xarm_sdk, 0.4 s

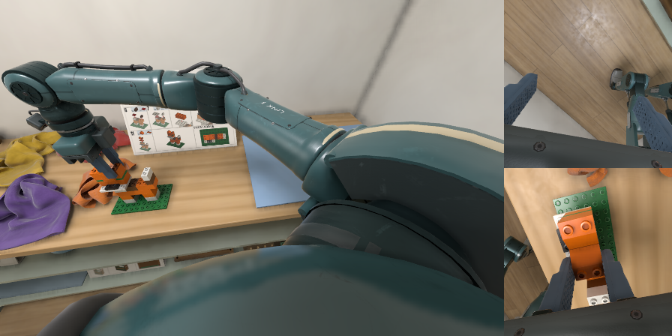R 556 -6 144, 1 0 -100, 80 -60 1, 31. L 335 469 225, 0 0 -100, 0 -100 0, 110. Base. Head -44 46. Camera 87 -56 462, 50 -48 -72, -69 -72 0
right.set_servo_cartesian([556.1, -6.0, 144.4, 179.6, -0.1, 53.5])
right.set_gripper_position(239)
left.set_servo_cartesian([335.4, 468.8, 225.4, -180.0, 0.0, -0.1])
left.set_gripper_position(850)
base.move(0.0, 0.0, 0.0)
head.move(-43.9, 46.2)

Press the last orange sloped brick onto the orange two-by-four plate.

right.set_servo_cartesian([556.1, -5.9, 143.4, 179.7, -0.1, 53.5])
right.set_gripper_position(355)
left.set_servo_cartesian([335.7, 468.9, 225.3, -180.0, 0.0, -0.1])
head.move(-43.8, 46.2)
